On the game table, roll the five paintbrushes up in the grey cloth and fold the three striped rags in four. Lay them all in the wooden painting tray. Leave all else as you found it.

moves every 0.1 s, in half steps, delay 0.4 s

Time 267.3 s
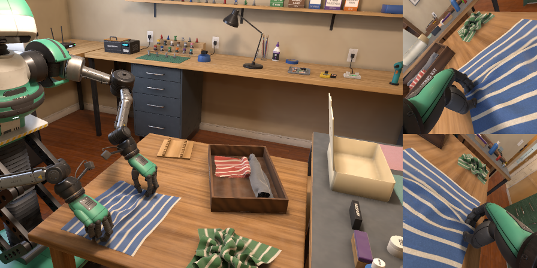C525 R433666424501600500592499461015t515531623i523561624m506562624r490540564l479539558e326627425 L458667481501600500409501541018t515470624i523437625m506437625r490460564l478461558e422593572

Rt500498501r500501498 Lt500502501r500499498l500500498
Rt499497501i500501501 Lm500500501l500499499
Rr500501501l500500501 Lt500502501i500499501r499499500l500499501
Rt499497501r500500502l500500502 Lt500503501m500499501r499500502l500500502
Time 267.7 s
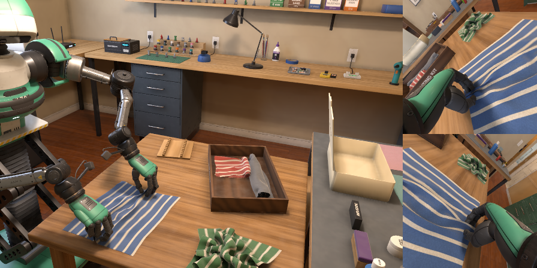C525 R433666424501600500592499461011t516535622i523560624m506561624r490540561l479540555e326627425 L458667481501600499409501541011t516466623i523440624m506440624r490460561l479460555e422593572

Rt500497501r500500503 Lr500500503
Rl500500502 Li501500500m500500501l500501502
Rr500500502 Lr500500502
Rr500499502l501500502 Lr500500502l500500502
Rt500497501
hold
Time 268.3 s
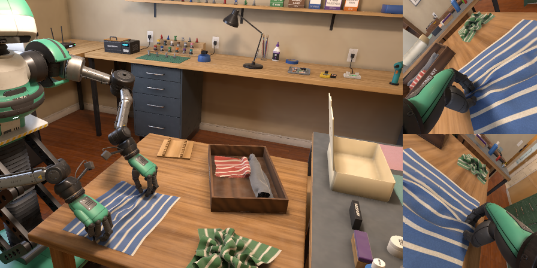C525 R433666424501600500592499461013t515533623i523560625m506561624r490541561l478540555e326627425 L458666481501600499409501541013t516468624i523440625m506440625r490459561l479460555e422593572

Rr500500501 Lr500500501
Rl500499501
hold
Rt500501500i500499500m500498500 Lt500497500i500501500m500501500
Rt500506498i500497499m500496499r500501498l500501498 Lt500493498i499504499m500503498r500500498l501500499
R498504499t501510497i499495498m500495498r500500497l501500497 Lt501489497i499506499m500505498r500500497l501499498
Ri499495499m500496499l501500497 Lt501490497m500505498
Rr500500497l501500498 Lr500500497l500500498
Rm499498499l500500498 Lt500495499i500503499m500503499r500500497l500500498
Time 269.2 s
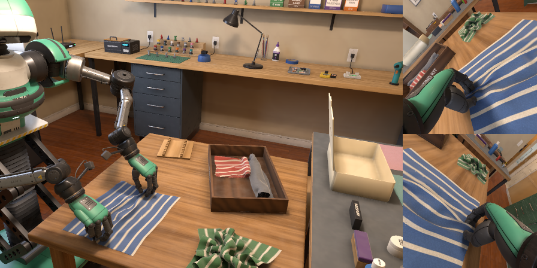C525 R433666424501600500592499461013t515533624i523560625m506561625r490540565l479539559e326627425 L458666481501600499409501541013t516468624i524440625m506440625r490459565l478460558e422593572

Rt500505499i500497499m499497499r499500497l500500498 L498502501l500500498
Rr499500497l500500498 Lt500494498r500499497l500499498
Ri500497499l500501498 Li499504499m499504499l500499498
Rt501506498i500496499m500497499r500501498 Lr500499498l500499498
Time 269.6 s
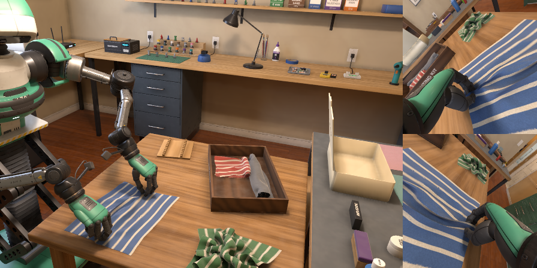C525 R433666424501600500592499461002t516539622i523556624m506556624r491540561l479539555e326627424 L458667481501600499409501541001t516460622i523444624m506444623r490459561l479460556e422593572

R500500500l500501499 Lr499499498l500499498
Rr500501499l500501499 L500502500
Rm500497499r500501499 Lr499499499
Rl500501499
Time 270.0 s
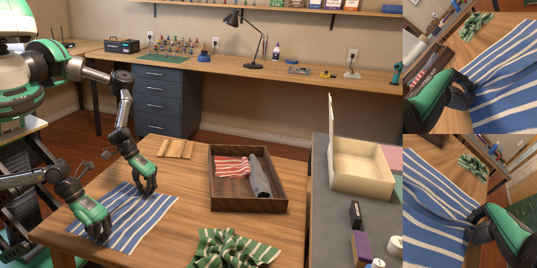C525 R433666424501600500592499461001t515539622i523555624m506556623r490540558l479540553e326627424 L458667481501600499409501541001t516460622i524444624m506444624r490459558l478459553e422593572

Rm500497499r500501499
Rr500502499 Lt500493498
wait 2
R500500500t501508498i499495499m500496499 L499500502t500491497i499505498m500505498
R500498500t501509497m500496498 L499498502i499506498
R500496500 L500496500t500490497
R500494500t501510497i499494498m500495498 L500494500m500505498
R500492500 L500492500
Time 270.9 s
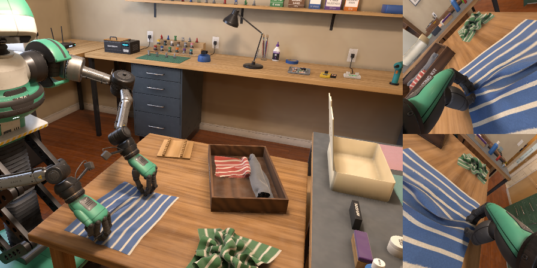C525 R433666424501600500592499461000t516540622i524555624m506555624r490543556l478542551e326627424 L458667481501600499409501541000t516460622i523445625m506445624r490458556l478458551e422593572

R500490500 L500490500i499507498m500506498
R500490500i498493498m499495498 L501490498t500490496
R500490500t500511496 L501490498t500489496
R499488502 L500488500i499507497m499507497
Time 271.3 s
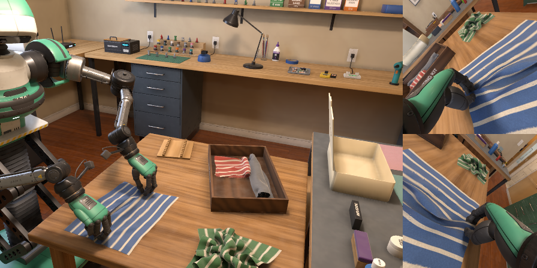C525 R433665424500600500592499461000t516540623i524555625m506554624r490543556l478542551e326627424 L458666481501600500409501541000t516460623i523445625m506445624r490458556l478458551e422593573

R498488501i499492497m500494498 L500486500
R498488501 L500486500
R500488500 L498488499
L498492499
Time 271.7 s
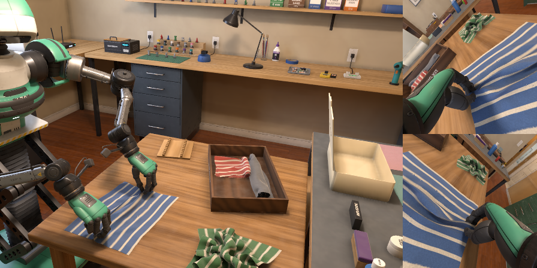C525 R433663424501600500592499461000t516540623i523555625m506554624r490543556l478542551e326626424 L458664481501600500409501541000t516460623i524445625m507446625r490458556l478458551e422592573

R500496500t500512496
hold
Rm499494497 L500500500
R500498500 L500498500
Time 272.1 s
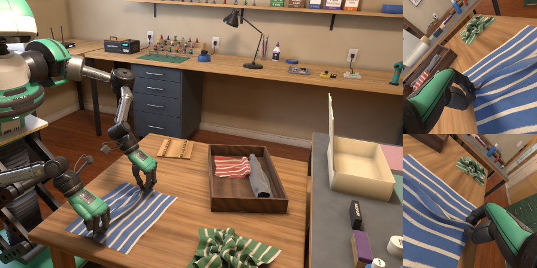C525 R433661424501600500592499461000t516539623i524554625m506553625r490543556l478542551e326626424 L458662481501600499409501541000t516460623i524445625m506446625r490458556l478458551e422591573

R500486500 L500486500
R499472502 L500472500e503482503
R500460500499502498500 L500462500e505478506
R500454500 L498456499499500498500e504478507
R498454501499502498500 L499454502
R499452502499502498500 L502450501499500498500
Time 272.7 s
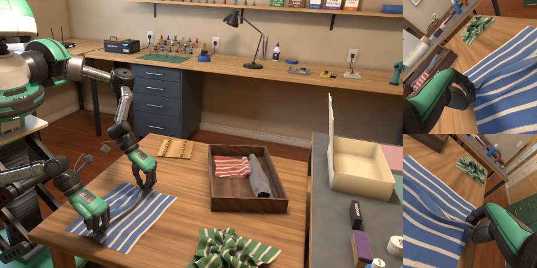C525 R433660424500600500592499461000t516540623i524554625m506553625r490543556l478542551e327625423 L458661481501600500409501541000t516460623i524445625m506446625r490458556l478458551e423591573

R499454502499504498500 L502452501499502498500
R499450502499504496500 L504452499499504496500
R499452502499504496500e507486490 L506454500499504496500
R499454502499504496500 L506454500497504495500
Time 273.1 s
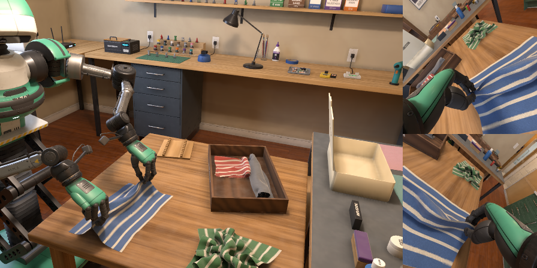C525 R433651424502600499592498460000t516540623i524554625m506553625r490543556l478542551e327624422 L458651481502600499409502541000t516460623i524445625m506446625r490458556l478458551e423586575

R501458502499504498500 L506456500
R501462504497502497500 L506462502499504498500
R499470502499502498500 L506470502499504498500
R499476502499502498500 L506476502499502498500
